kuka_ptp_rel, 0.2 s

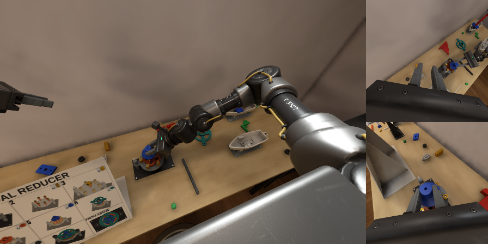R joints 81 29 -117 111 -10 -20 -98, 494 -6 142, 27 71 -65, 93 -35 1, 27. L joints 95 52 -69 103 -74 6 -84, 598 252 415, 41 -49 -77, -77 -64 0, 23. Torso joints 817. Base. Camera 124 -27 711, 62 -23 -75, -35 -94 0

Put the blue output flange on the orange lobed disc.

R: PTP_REL {A1 -0.43, A2 0.05, A3 -0.10, A4 -0.26, A5 0.33, A6 0.05, A7 -0.49}
R: GRIP(0.0)
